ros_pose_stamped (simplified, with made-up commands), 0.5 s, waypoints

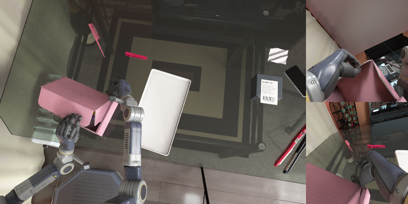R 635 -126 814, 15 75 -64, 98 -20 -1, 34, tips 15 23 124, 21 72 125, 4 71 126, -12 72 121, -27 74 110. L 447 -56 953, 95 -30 11, 11 -3 -99, 2, tips 15 -41 124, 21 -58 127, 4 -58 125, -13 -56 122, -28 -51 109. Base. Camera 282 -375 1919, 26 3 -96, 10 -99 -1
right_pose: {position: {x: 0.6354, y: -0.1259, z: 0.8144}, orientation: {x: -0.703, y: -0.572, z: -0.325, w: 0.269}}
right_gripper: {position: 0.0338}
right_thumb: {thumb_x: 0.0151, thumb_y: 0.0225, thumb_z: 0.1240}
right_index: {index_x: 0.0208, index_y: 0.0716, index_z: 0.1254}
right_middle: {middle_x: 0.0044, middle_y: 0.0711, middle_z: 0.1255}
right_ring: {ring_x: -0.0125, ring_y: 0.0720, ring_z: 0.1215}
right_little: {little_x: -0.0274, little_y: 0.0736, little_z: 0.1097}
left_pose: {position: {x: 0.4470, y: -0.0555, z: 0.9534}, orientation: {x: -0.392, y: 0.540, z: -0.601, w: 0.441}}
left_gripper: {position: 0.0017}
left_thumb: {thumb_x: 0.0154, thumb_y: -0.0414, thumb_z: 0.1243}
left_index: {index_x: 0.0212, index_y: -0.0579, index_z: 0.1268}
left_middle: {middle_x: 0.0042, middle_y: -0.0583, middle_z: 0.1254}
left_ring: {ring_x: -0.0126, ring_y: -0.0563, ring_z: 0.1221}
left_little: {little_x: -0.0276, little_y: -0.0508, little_z: 0.1087}
base: {forward: 0.0000, left: 0.0000, turn_left: 0.000}

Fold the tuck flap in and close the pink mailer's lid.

right_pose: {position: {x: 0.6323, y: -0.1260, z: 0.8132}, orientation: {x: -0.705, y: -0.570, z: -0.328, w: 0.266}}
right_gripper: {position: 0.0407}
right_thumb: {thumb_x: 0.0152, thumb_y: 0.0149, thumb_z: 0.1240}
right_index: {index_x: 0.0207, index_y: 0.0719, index_z: 0.1252}
right_ring: {ring_x: -0.0125, ring_y: 0.0721, ring_z: 0.1217}
right_little: {little_x: -0.0275, little_y: 0.0738, little_z: 0.1097}
left_pose: {position: {x: 0.4534, y: -0.0589, z: 0.9454}, orientation: {x: -0.402, y: 0.552, z: -0.589, w: 0.432}}
left_gripper: {position: 0.0324}
left_thumb: {thumb_x: 0.0153, thumb_y: -0.0198, thumb_z: 0.1234}
left_index: {index_x: 0.0212, index_y: -0.0748, index_z: 0.1249}
left_middle: {middle_x: 0.0046, middle_y: -0.0748, middle_z: 0.1245}
left_ring: {ring_x: -0.0127, ring_y: -0.0732, ring_z: 0.1209}
left_little: {little_x: -0.0278, little_y: -0.0722, little_z: 0.1091}
base: {forward: -0.0001, left: -0.0001, turn_left: -0.001}
